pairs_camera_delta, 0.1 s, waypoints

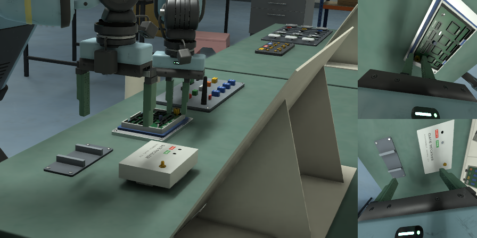R -106 -9 1003, -4 95 30, 92 15 -35, 109. L -5 -25 1322, -5 95 29, -99 -8 10, 21. Base. Camera 412, 5 -95 -30

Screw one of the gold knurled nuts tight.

R: position x=+0 y=+0 z=+0 | L: position x=+0 y=-1 z=+0 rotation rx=+1.3 ry=-25.7 rz=-8.1 | base forward=+0 left=+0 turn_left=+0.0
